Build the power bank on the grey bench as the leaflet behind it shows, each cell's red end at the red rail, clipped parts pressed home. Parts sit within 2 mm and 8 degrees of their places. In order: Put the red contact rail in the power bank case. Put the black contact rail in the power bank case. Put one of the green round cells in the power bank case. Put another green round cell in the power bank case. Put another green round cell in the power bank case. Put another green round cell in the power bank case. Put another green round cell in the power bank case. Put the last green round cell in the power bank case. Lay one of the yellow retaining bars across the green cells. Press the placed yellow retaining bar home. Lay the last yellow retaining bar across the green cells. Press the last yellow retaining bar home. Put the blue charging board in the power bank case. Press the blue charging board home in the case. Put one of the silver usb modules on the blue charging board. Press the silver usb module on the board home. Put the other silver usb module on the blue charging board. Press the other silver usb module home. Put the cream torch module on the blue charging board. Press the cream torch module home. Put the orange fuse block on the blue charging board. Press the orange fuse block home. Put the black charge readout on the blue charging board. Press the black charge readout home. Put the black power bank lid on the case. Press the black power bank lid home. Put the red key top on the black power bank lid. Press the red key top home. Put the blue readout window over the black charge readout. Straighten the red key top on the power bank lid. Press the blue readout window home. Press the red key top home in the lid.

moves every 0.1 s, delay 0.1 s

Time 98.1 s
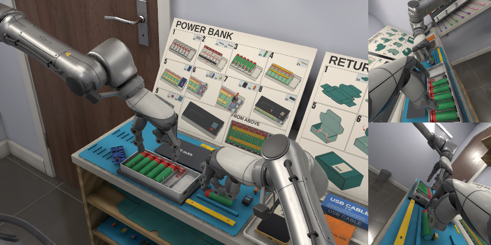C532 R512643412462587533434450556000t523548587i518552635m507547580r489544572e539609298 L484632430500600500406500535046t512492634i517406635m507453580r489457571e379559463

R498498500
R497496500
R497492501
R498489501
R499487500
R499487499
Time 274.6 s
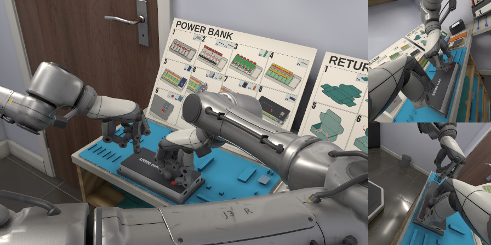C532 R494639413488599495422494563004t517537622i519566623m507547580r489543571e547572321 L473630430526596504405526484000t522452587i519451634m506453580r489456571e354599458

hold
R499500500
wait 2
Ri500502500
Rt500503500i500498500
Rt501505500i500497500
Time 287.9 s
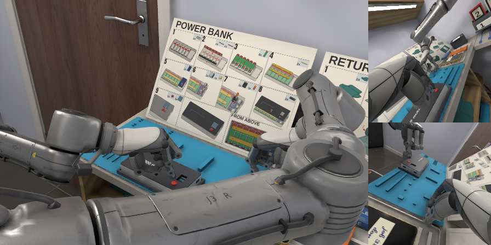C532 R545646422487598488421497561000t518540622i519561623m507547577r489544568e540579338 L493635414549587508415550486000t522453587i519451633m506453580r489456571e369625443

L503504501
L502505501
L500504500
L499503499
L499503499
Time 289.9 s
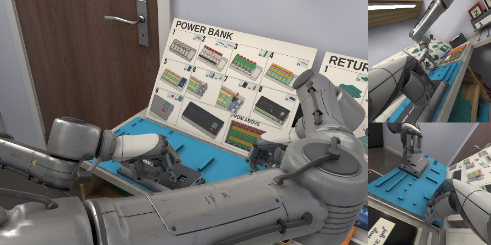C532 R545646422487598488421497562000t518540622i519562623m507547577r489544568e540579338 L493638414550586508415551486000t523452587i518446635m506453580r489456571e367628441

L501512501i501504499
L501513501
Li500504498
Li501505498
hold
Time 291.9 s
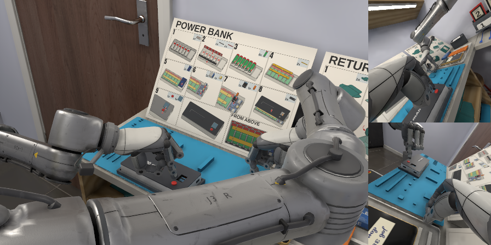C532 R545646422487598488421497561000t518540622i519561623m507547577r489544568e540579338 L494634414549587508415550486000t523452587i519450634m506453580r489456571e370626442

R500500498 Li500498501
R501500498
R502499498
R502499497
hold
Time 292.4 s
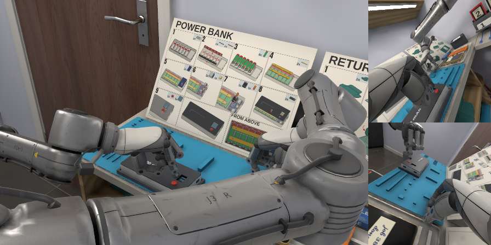C532 R546646422487598488421497561000t518541622i519561623m507547577r489544568e540578338 L494635414549587508415550486000t523452587i519448635m506453580r489456571e370626442

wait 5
R498500499
hold
hold
hold
R500499498
R500498498t499497500i499503500m500500501r500499501
R500497498t499493501i499506501m499500502r500499502
R499496499t499492500i499507500r500499503
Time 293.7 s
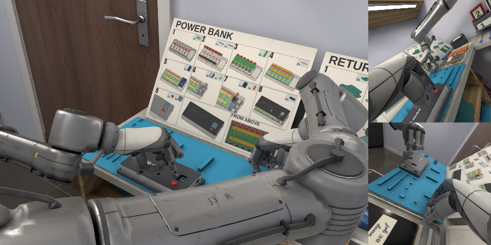C532 R547646421487598488421497562000t518541622i519562623m507547577r489544569e540578337 L494635414549587508415550486000t523452587i519448635m506453580r489456571e370626442

R498495500t499494500m500500502r500500502 L499499500
R497493500m500500502
R496492501
R496493502
R497495501
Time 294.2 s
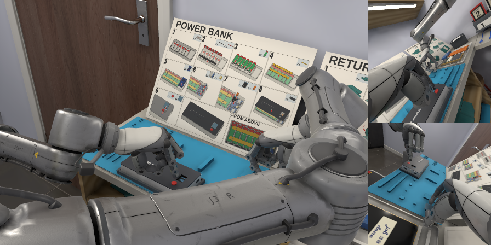C532 R546643421487598488421497561009t517533622i518569623m507547580r489543571e541577336 L494635414549587508415550486000t523452587i519448635m506453580r489456571e370625442

hold
hold
hold
R497502500500499500500
R495504501500498500500
R496506500500498499500
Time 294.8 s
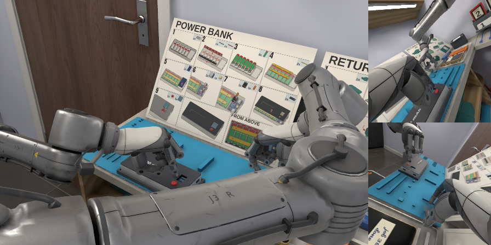C532 R546642422487598488421497561009t517533622i518569623m507547580r489543571e541577337 L494635414549587508415550486000t523452587i519448635m506453580r489456571e370625442

R498506499
R499505499
R499503499
R499502499
hold
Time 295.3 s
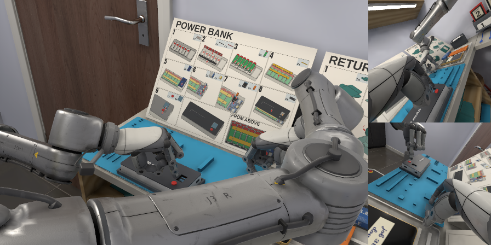C532 R545646422488598488420497560009t517533622i518569623m507547580r489543571e540579338 L494635414549587508415550486000t523452587i519448635m506453580r489456571e370625442

hold
hold
R498499500t500503500i500497500
Rt501504500i501496500
Rt501504500i501496500
Rt500499500i500498500
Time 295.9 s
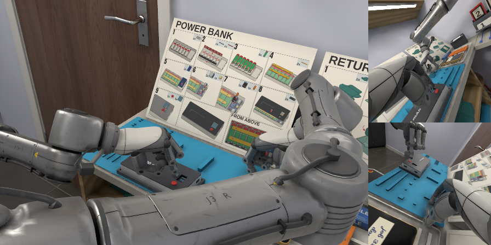C532 R545647422488599488420497560006t517535622i519567624m507547580r489543571e539579338 L494635414549587508415550486000t523452587i519448635m506453580r489456571e370625442

Rt500501500m500500499r500500499
Rm500500498r500500498
Rt500502500
Rm500500498r500500498
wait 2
R499499499 L494498504500500502500e497490508
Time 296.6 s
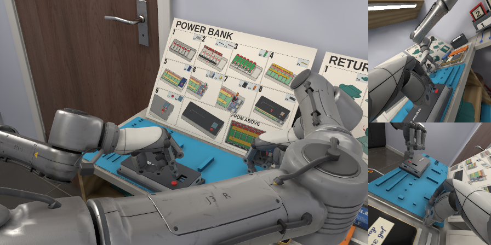C532 R545646422488599488420497560005t517535622i518566624m507547578r489543569e540579338 L494635414549587508415550486000t523452587i519448635m506453580r489456571e370625442

R499498499 L488496508499500504500
R498496499 L482494513499500506500
R498493499i500498499 L477493517499500508500
R496487499t500501499 L474492520498500510500
R492481499 L473492521498500511500
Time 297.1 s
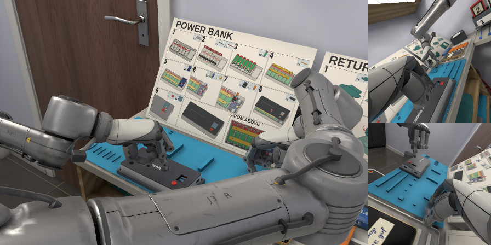C532 R545645422488599488420497560004t517536622i518566624m507547577r489543569e540579338 L487633420542591507411542485000t523452587i519448635m506453580r489456571e365617449

R481480497e505488493 L475492519499500510500e484464519
R469481496t500501500 L479494516499500508500e485468515
R459485494500501501500 L485495511499500506500
R454490494 L490496507499500504500
R452495493500501501500 L495498503
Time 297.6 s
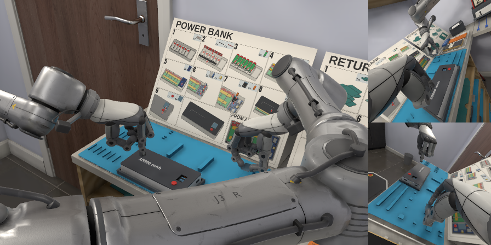C532 R532636421488599488420498560004t517536622i518565623m507547577r489543569e544573331 L474630429527596505405528484000t523452587i519448635m506453580r489456571e356601457

R450497494 L498499501
R452499494500501501500e501498498
R455502494e500497501
R462504495e499501503
R470506496
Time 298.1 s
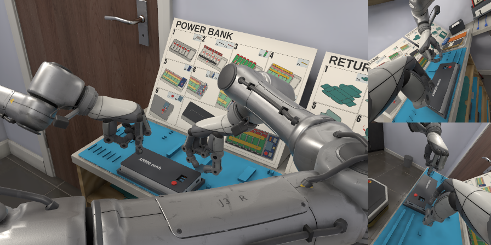C532 R507635418487598488421498561004t517536622i518565623m507547577r489543569e546570326 L473630430526597504405526484000t523452587i519448635m506453580r489456571e355599458

R481507497500501500500
R490508498
R496505499
R498502499501500501500
hold
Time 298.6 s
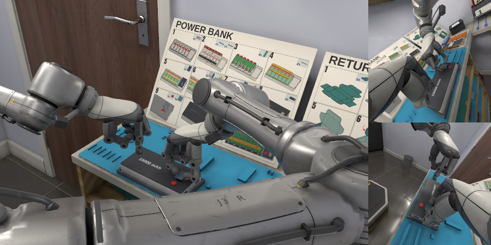C532 R498639417487598488422498562004t517536622i518565623m507547577r489543569e545572327 L473630430526597504405526484000t523452587i519448635m506453580r489456571e355599458

R500499499
hold
R500500499498500502500
R501501500497500504500
R501502500498500504500
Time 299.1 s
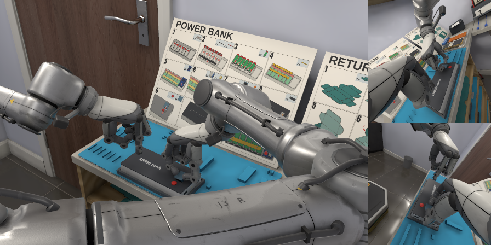C532 R498639417486598487422497562004t517536622i518565623m507547577r489543569e545573327 L473630430526597504405526484000t523452587i519448635m506453580r489456571e355599458

R500502499
R499502499
R499501499
hold
hold
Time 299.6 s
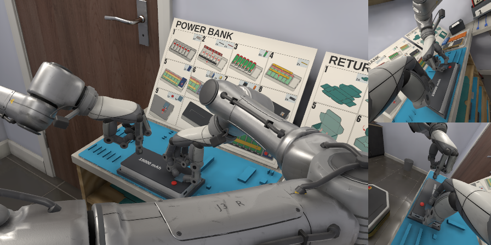C532 R498641417482597485422495562004t517536622i518565623m507547577r489543569e545575328 L473630430526597504405526484000t523452587i519448635m506453580r489456571e355599458

hold
hold
hold
hold
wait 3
R500499500
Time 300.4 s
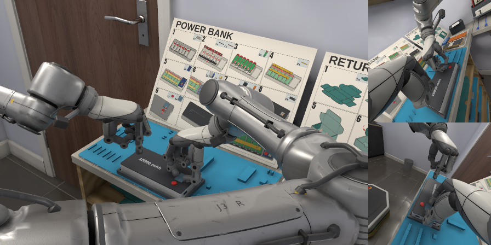C532 R498641417482597485422495562004t517536622i518565623m507547577r489543569e545575328 L473630430526597504405526484000t523452587i519448635m506453580r489456571e355599458

hold
hold
hold
hold
hold
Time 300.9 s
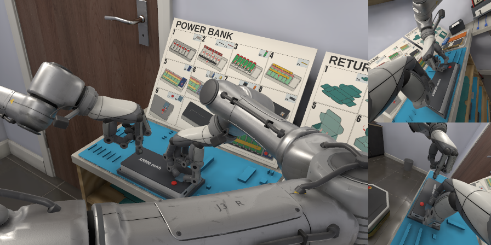C532 R498641417482597485422495562004t517536622i518565623m507547577r489543569e545575328 L473630430526597504405526484000t523452587i519448635m506453580r489456571e355599458

hold
hold
hold
R500499499
hold
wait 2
